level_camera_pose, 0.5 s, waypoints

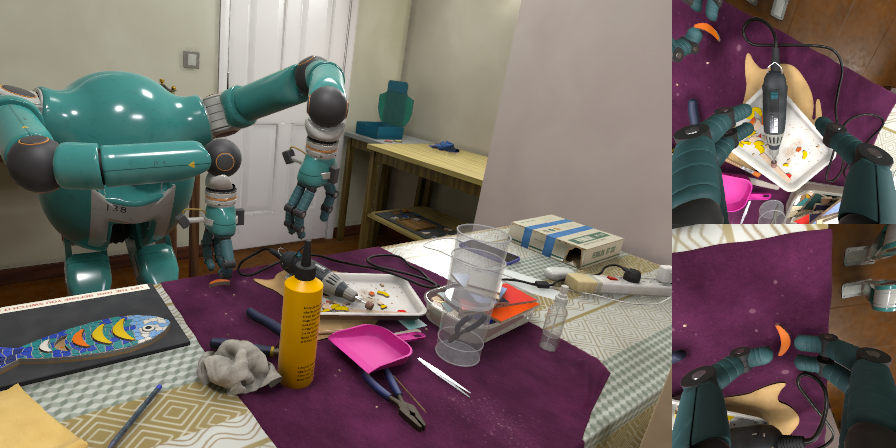R -190 425 874, 1 100 -1, -50 2 86, 21, tips 0 -20 130, 12 18 131, -12 18 131. L -17 305 900, -4 98 19, 58 -13 81, 69, tips 0 44 145, 12 -43 147, -12 -42 147. Base. Camera 450, 3 32 95, 99 -11 0
R452606469501600499450502586021t500500500i500500500m500500500 L496576475496598519558487581069t500500500i500500500m500500500 B500500500

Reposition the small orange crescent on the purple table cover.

R452612468
